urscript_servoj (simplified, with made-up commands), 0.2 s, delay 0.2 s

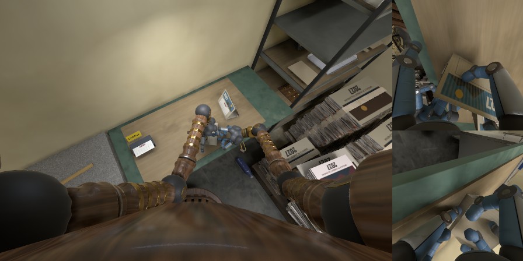R joints 65 19 -77 56 76 -68 -94, 552 -164 23, 7 76 -65, 32 60 74, 14, tips 0 0 179, 34 0 132, 0 34 132, -34 0 132. L joints -73 20 60 75 -8 -84 -95, 553 -81 88, -2 -16 -99, 34 93 -15, 19, tips 0 26 163, 116 0 177, -1 -12 161, -116 0 177. Torso joints 737. Camera 98 -3 1100, 43 0 -90, 0 -100 0
right: servoj([1.1421, 0.3356, -1.3474, 0.9767, 1.3297, -1.1854, -1.6371])
right: rq_move(236)
right: set_thumb([0.000, 0.000, 0.179])
right: set_index([0.034, 0.000, 0.132])
right: set_middle([0.000, 0.034, 0.132])
right: set_ring([-0.034, 0.000, 0.132])
left: servoj([-1.2685, 0.3440, 1.0401, 1.3094, -0.1387, -1.4628, -1.6568])
left: rq_move(230)
left: set_thumb([0.000, 0.026, 0.163])
left: set_index([0.116, 0.000, 0.177])
left: set_middle([-0.001, -0.012, 0.161])
left: set_ring([-0.116, 0.000, 0.177])
set_torso([0.737])

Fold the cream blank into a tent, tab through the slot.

right: servoj([1.1402, 0.3355, -1.3462, 0.9750, 1.3301, -1.1846, -1.6379])
right: rq_move(232)
right: set_thumb([0.000, -0.002, 0.181])
left: servoj([-1.2702, 0.3389, 1.0134, 1.3007, -0.1298, -1.4532, -1.7095])
left: rq_move(193)
left: set_thumb([0.000, 0.036, 0.163])
left: set_index([0.143, 0.000, 0.160])
left: set_middle([0.000, -0.029, 0.162])
left: set_ring([-0.143, 0.000, 0.160])
